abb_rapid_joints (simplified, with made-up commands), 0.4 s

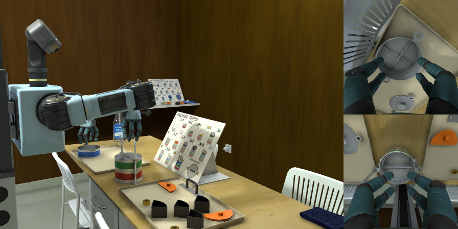R joints 101 14 -93 88 -75 91 -15, 434 12 199, -8 0 -100, -2 -100 0, 26, tips 19 -21 131, 19 21 131, -19 21 131, -19 -21 131. L joints 100 93 -109 106 -93 82 47, 386 468 93, 0 0 -100, 84 54 0, 66, tips 19 41 131, 19 -41 131, -19 -41 131, -19 41 131. Torso joints 629. Base. Camera -167 -1255 524, 54 83 -16, 84 -54 1
T_ROB_R: MoveAbsJ [100.6,14.0,-93.2,88.2,-75.3,90.6,-14.8], v10, fine, tool0;
T_ROB_R: g_MoveTo 25.9;
T_ROB_R: Set_thumb [18.5,-21.3,130.7];
T_ROB_R: Set_index [18.6,20.8,130.7];
T_ROB_R: Set_middle [-18.6,21.2,130.7];
T_ROB_R: Set_ring [-18.6,-21.5,130.8];
T_ROB_L: MoveAbsJ [100.1,92.8,-108.9,106.4,-93.0,81.6,46.6], v10, fine, tool0;
T_ROB_L: g_MoveTo 65.5;
T_ROB_L: Set_thumb [18.5,40.8,130.8];
T_ROB_L: Set_index [18.6,-41.0,131.3];
T_ROB_L: Set_middle [-18.6,-40.8,131.2];
T_ROB_L: Set_ring [-18.6,40.9,131.3];
Set_torso [629.1];
Set_base [0.0,0.0,0.0];

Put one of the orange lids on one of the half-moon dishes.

T_ROB_R: MoveAbsJ [102.9,30.6,-91.4,97.1,-77.0,94.6,-30.4], v300, fine, tool0;
T_ROB_R: g_MoveTo 26.7;
T_ROB_R: Set_thumb [18.5,-21.1,130.9];
T_ROB_R: Set_index [18.6,21.5,130.8];
T_ROB_R: Set_middle [-18.6,21.8,130.9];
T_ROB_R: Set_ring [-18.6,-22.1,130.9];
T_ROB_L: g_MoveTo 66.1;
T_ROB_L: Set_thumb [18.5,41.0,130.8];
T_ROB_L: Set_index [18.6,-41.4,131.2];
T_ROB_L: Set_middle [-18.6,-40.3,131.1];
T_ROB_L: Set_ring [-18.6,41.5,131.2];
Set_base [-0.2,0.0,0.0];
